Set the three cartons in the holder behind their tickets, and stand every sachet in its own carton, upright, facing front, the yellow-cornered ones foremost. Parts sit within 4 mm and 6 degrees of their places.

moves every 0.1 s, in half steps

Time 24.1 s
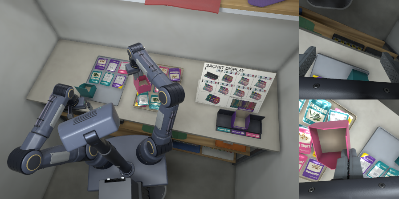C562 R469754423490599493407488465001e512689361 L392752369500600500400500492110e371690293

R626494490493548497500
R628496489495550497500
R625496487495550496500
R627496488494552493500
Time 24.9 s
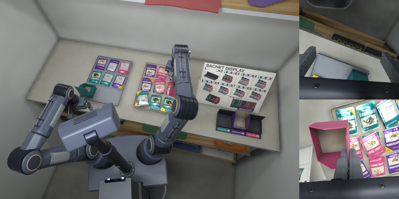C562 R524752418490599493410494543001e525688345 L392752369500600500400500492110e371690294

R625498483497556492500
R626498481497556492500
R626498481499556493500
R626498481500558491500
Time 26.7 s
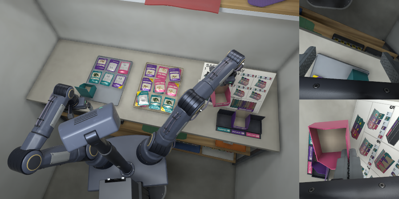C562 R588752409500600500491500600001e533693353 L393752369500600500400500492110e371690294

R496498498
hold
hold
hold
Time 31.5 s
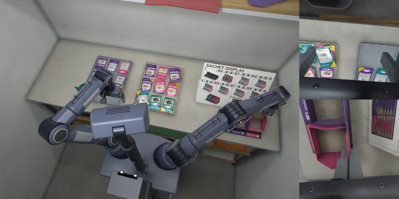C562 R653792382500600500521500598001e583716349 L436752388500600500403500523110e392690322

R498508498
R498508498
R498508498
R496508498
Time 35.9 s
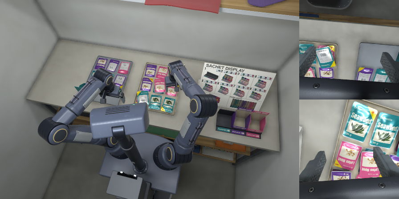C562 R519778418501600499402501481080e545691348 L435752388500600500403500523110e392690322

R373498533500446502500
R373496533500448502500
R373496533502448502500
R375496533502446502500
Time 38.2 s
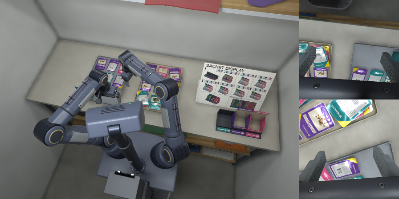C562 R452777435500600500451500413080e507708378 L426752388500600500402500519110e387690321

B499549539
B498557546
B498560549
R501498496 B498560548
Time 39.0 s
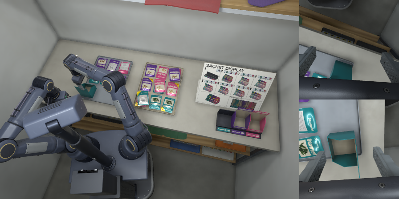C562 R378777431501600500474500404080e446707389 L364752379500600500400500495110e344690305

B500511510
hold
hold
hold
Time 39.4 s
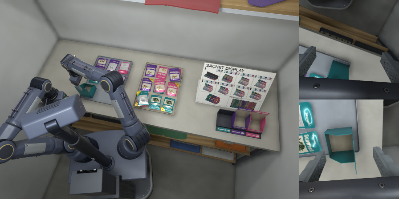C562 R376777431500600500474500403080e442707390 L363752378500600500400500494110e341690304

hold
R484516497500500500460
R468534499500498500460 L503498497
R461548498500498500460
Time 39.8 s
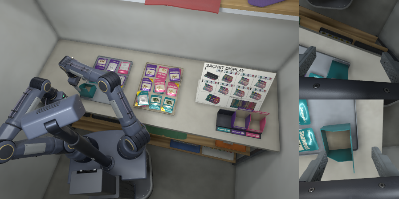C562 R371782430501600500475500403067e438710391 L363752378500600500400500494110e341690303

R469550497500498500460
R484550497502498501466
R496548498
R503540499
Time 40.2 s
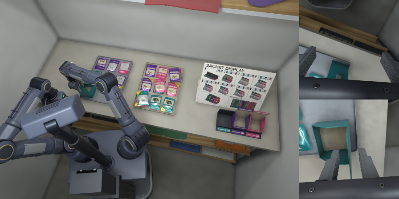C562 R368793430501600500476501403026e434715392 L363752378500600500400500494110e341690303

R503530499
R503514499
hold
R501498498
R501498498500500500474
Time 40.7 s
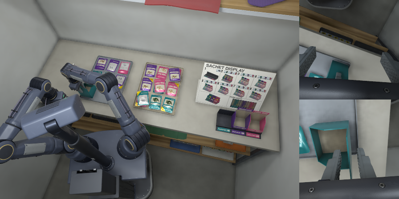C562 R368796430501600501476501403026e433716393 L363752378500600500400500494110e341690303

hold
hold
hold
hold
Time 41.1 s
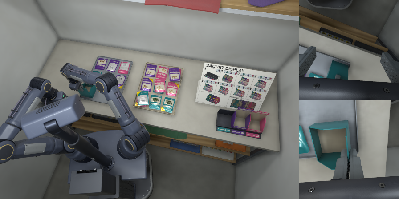C562 R368796430501600500476501403002e433716393 L363752378500600500400500494110e341690303

hold
hold
hold
R503478497
R503456497499500502500
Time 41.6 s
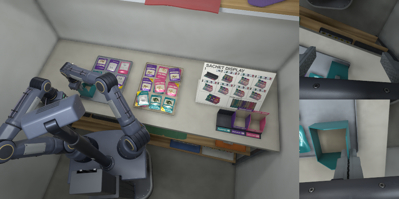C562 R368793430501600500476501403001e433716393 L363752378500600500400500494110e341690303

R502428496
R505410498500502500500
R528406497499510502500
R555416494497522507500
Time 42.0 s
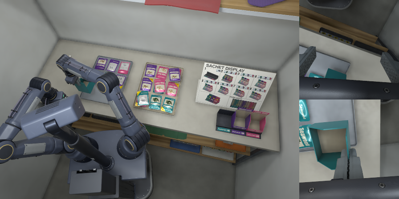C562 R371775430499600500471499404001e437710390 L363752378500600500400500494110e341690303

R588442493495534511500
R613466491495544511500
R625482489494550508500
R626486488492550508500
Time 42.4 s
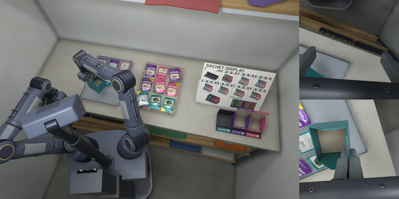C562 R395768428491600498442493419001e458697384 L363752378500600500400500494110e341690303

R626488488492552508500
R627488488491552505500
R626488488492552503500
R627490488490552502500
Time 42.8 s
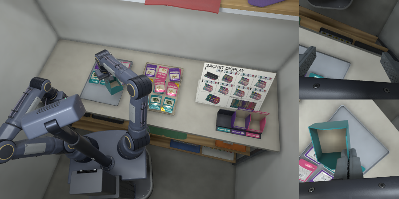C562 R422766426485599497416486448001e478690372 L363752378500600500400500494110e341690303

R628490487490554502500
R624490487491552500500
R626490486490552498500
R628490487490554498500
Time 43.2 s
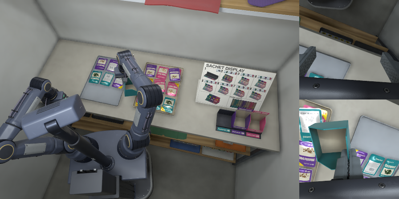C562 R449764424483598496403483486001e490688359 L363752378500600500400500494110e341690304

R628490487491554496500
R629490485492554494500
R627490484492554494500
R626490486492554494500
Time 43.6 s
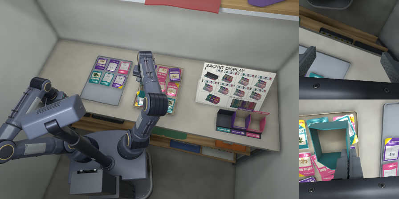C562 R477763421484599496405486527001e496687348 L363752378500600500400500494110e341690303

R628490487492556494500
R628490487494556493500
R629490485495556491500
R627490484495556491500
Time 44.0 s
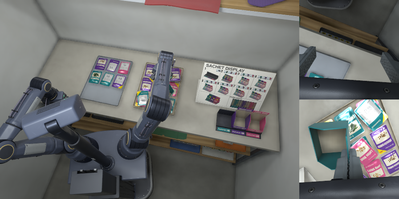C562 R504760418488599498424492564001e498687344 L363752378500600500400500494110e341690303

R626490486495556491500
R629490485495558491500
R627488484496558489500
R625488483499558488500
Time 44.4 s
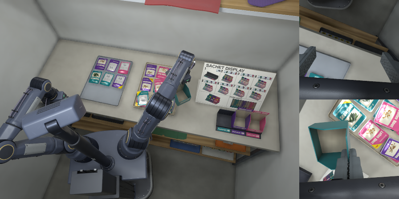C562 R532758415493600499458498591001e499688347 L363752378500600500400500494110e341690303

R616490485500552489500
R607490486500548491500
R586492488500538491500
R565494491501530494500
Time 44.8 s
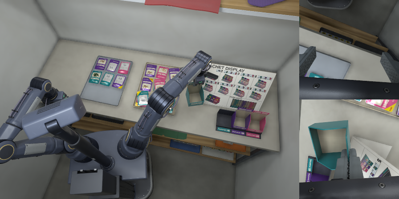C562 R553757413499600500489500599001e501690354 L364752378500600500400500494110e341690303

R533496495502516496500
hold
R498498499
hold
R498498499 B500500499
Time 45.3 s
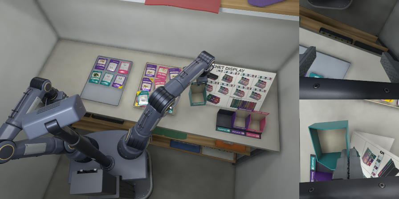C562 R556757412500600500494500600001e502691356 L363752378500600500400500494110e341690303

B502497490
B504493474
B506488457
B508484445
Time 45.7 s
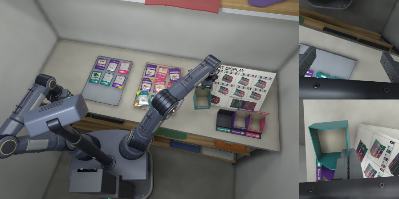C562 R565756404500600500501500600001e507691351 L370752384500600500400500501110e343690311

B509482439
B509483440
B508485447
B506489460
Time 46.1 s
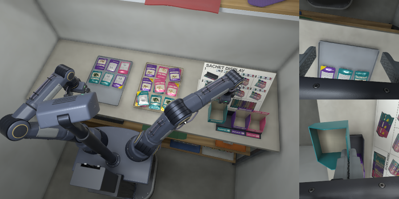C562 R585757382500600500518500598001e519691340 L390752395500600500402500518110e350690328

B503494477
hold
hold
hold
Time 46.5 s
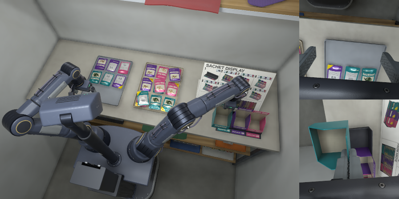C562 R589756376500600500522500598001e521691337 L394752397500600500402500522110e352690332

hold
hold
hold
R502498500
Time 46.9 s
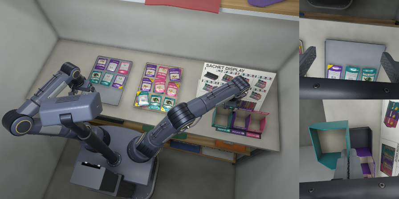C562 R589757376500600500522500598001e521691337 L395752397500600500402500522110e352690332

R525502507
R551508515
R568514521500498500500
R571522525
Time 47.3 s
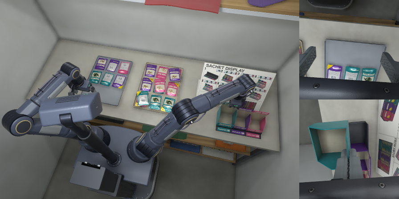C562 R598758379500600500521500598001e528696345 L395752397500600500402500522110e352690332

R549542529
R524562529500500500500
R508570529
R507570527
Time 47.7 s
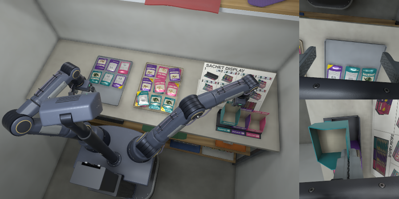C562 R606771386499600500521500598001e535705353 L395752397500600500402500522110e352690332

R505570525
R505568521
R504554515
R505544509
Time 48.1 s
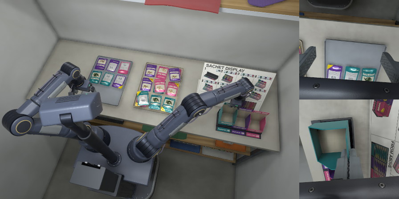C562 R607785391499600500521500598001e539710358 L395752397500600500402500522110e352690332

R505528505
R504518502
R502508500
hold
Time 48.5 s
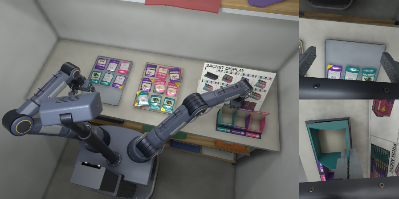C562 R609790392499600500521500598001e540712359 L395752397500600500402500522110e352690332

hold
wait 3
R496496499
R494496499
hold
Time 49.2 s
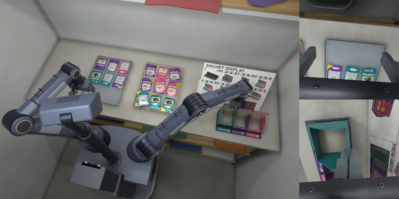C562 R608790392500600500521500598001e540712359 L395752397500600500402500522110e352690332

hold
hold
R498500498
R501504496
R501508496
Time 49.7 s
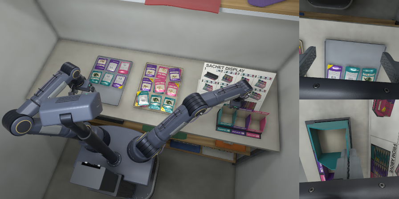C562 R609791392500600500521500598001e540712359 L395752397500600500402500522110e352690332

R498508498
R496508498
R498508498
R498508498
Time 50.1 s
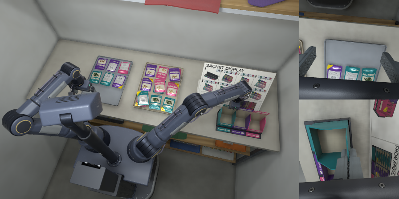C562 R608793391499600500521500598001e541713359 L395752397500600500402500522110e352690332

R498508498
R498508498
R499508496
R499508496
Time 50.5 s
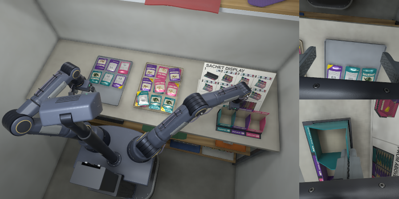C562 R609795391500600500521500598001e541713359 L395752397500600500402500522110e352690332

R496508498
R496506498
R498498498
hold
hold
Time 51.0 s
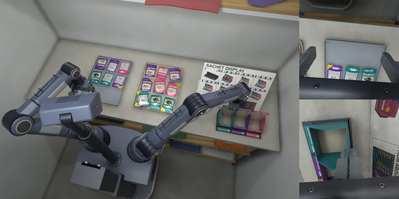C562 R609796391500600500521500598001e541713359 L395752397500600500402500522110e352690332

hold
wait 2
R498498498500500500517 L499518520500500500482
R498494498 L500540544500502500500
R498480498 L501560569
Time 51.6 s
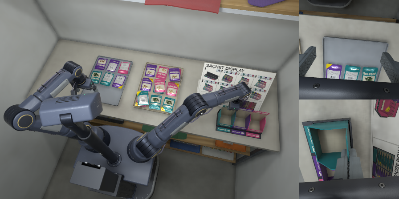C562 R609795391499600500521500598003e541713359 L395757404500600499403500523110e353689337

R498464498 L504570581502504500500
R496450499 L505576589502504500500
R498440500 L504580593502504500500
R498434498 L502580593
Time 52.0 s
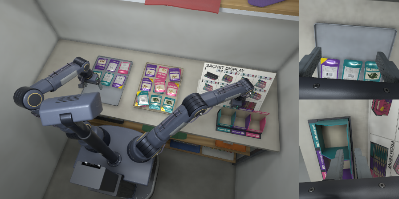C562 R609785391500600500521500598018e540711358 L396774423499600499403499525092e358687358

R498432498 L504580595502504498500
R498440498 L504580595502504498500
R496456499 L504580595502504500500
R498476498 L504580593502504500500
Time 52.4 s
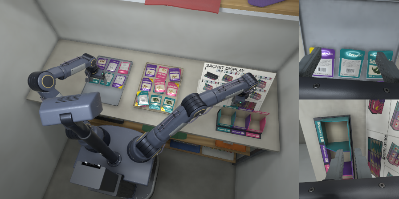C562 R608774391500600500521500598018e538709357 L397792444499600499404500528092e364692383

R498492498 L503574589502504498500
R498498498 L502562575
L500548559504502499500
L500526530
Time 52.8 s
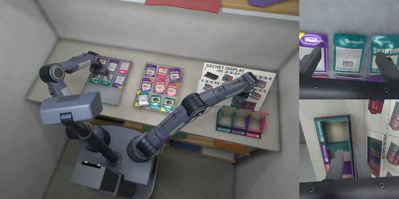C562 R609773391499600500521500598018e538709357 L398804458500600500405500530092e367701400

L499508510
L498498500500500500500
hold
hold
hold
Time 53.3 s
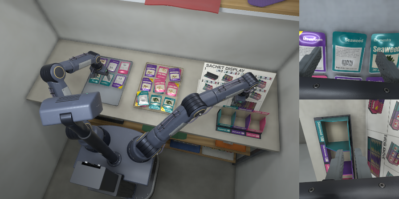C562 R609773391499600500521500598018e538709357 L398804459500600500405500530092e368702401

hold
hold
L496498499
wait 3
L505522523500500500493
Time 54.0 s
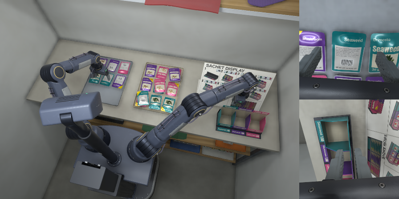C562 R609773391499600500521500598018e538709357 L398804459500600500405500530092e368702401

L512544544
L512560544500502500500
L508560529
L502552512
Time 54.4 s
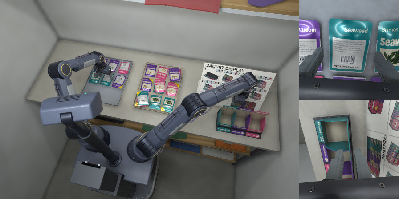C562 R609773391499600500521500598018e538709357 L401815467500600499405500531085e371711411

L500540502
L498528498
L498518500
L498510500
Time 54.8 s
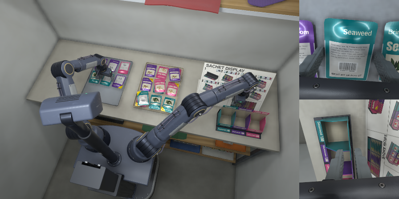C562 R609773391499600500521500598018e538709357 L401822468500600500405500531085e372714414

L500504500
L500500498
hold
L498498498500500500489
hold
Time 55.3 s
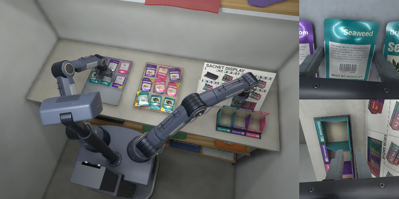C562 R609773391499600500521500598018e538709357 L401823468500600500405500531085e372715414

hold
hold
hold
hold
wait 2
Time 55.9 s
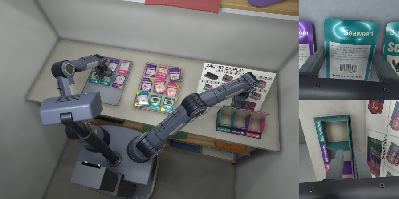C562 R609773391499600500521500598018e538709357 L401823468500600500405500531079e372715414

R479496505503488504540 L498482498
R460494513507472509540 L498462498
R439492520511458511540 L498444498
R426494527512448514540 L502434496498498498500
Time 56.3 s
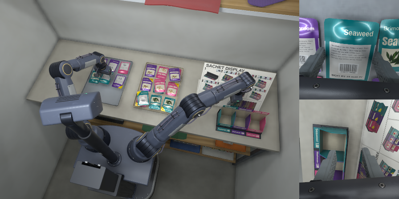C562 R599773395492600505498495600049e536706354 L401814468500600500405500531079e372711411

R413492531518440516540 L515424490495490495500
R407490534522434517533 L529418482489484494500
R403488534524432515500 L548424470483478492500
R401488535528434514500 L563434464479470489500e509492493
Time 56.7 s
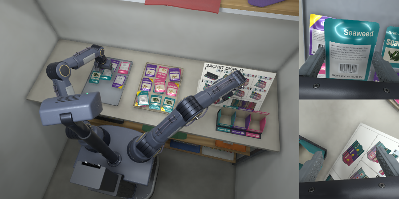C562 R579771403476596513452477585090e532700349 L409798463506599491402508517079e372706406

R399488533531434512500 L574444459476466487500
R399486531533434510500 L576450459474464486500
R399486533535436509500 L582456458474462486500
R399484531538438505500 L582462458473462488500
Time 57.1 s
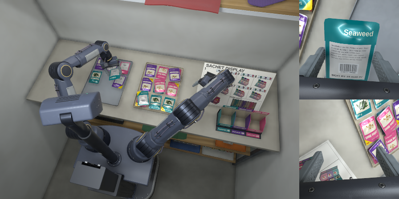C562 R557769410461590521422456544090e528696343 L427788455520595476402517487079e376705406

R397484531542440501500 L586464459473462488500
R397482529542442499500 L586466461473462490500
R393480528545442498500 L588468463473462490500
R393480528547442496500 L589470463471464490500
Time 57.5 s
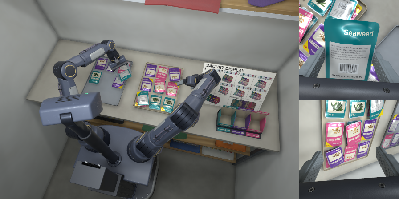C562 R535765417451582530413451492090e524692337 L445781447535587465412517457079e381705407

R394478526547446494500 L587470465471464490500
R390476526550446490500 L591470464471464490500
R392476524550450488500 L587472467473466492500
R394478523548454488500 L584472471473468492500
